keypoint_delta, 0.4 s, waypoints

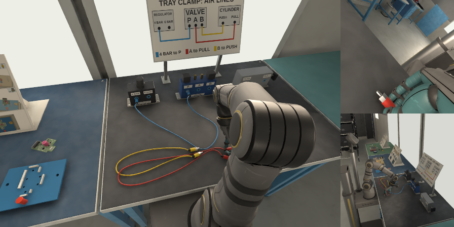R 220 542 295, 0 100 0, 26 0 -96, 9, tips 13 26 105, 18 49 106, 4 47 106. Base. Head -12 49. Camera 555, 0 75 66, 100 0 0

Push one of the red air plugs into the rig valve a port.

R500501500503500491498500508t501518494i499488495m500496498 B500500500 E503500
